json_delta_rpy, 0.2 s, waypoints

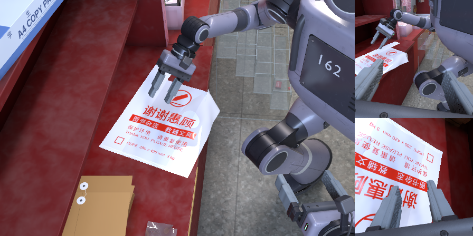R 352 -414 88, 69 6 -72, 66 -47 59, 42. L 325 73 217, -40 -90 -17, -88 43 -22, 94. Camera 757 307 968, -34 -54 -77, -80 60 -7

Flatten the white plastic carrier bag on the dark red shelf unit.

{"right": {"position": {"x": -1.2, "y": 1.8, "z": -8.5}}, "left": {"position": {"x": 0.0, "y": 0.0, "z": -0.4}}}
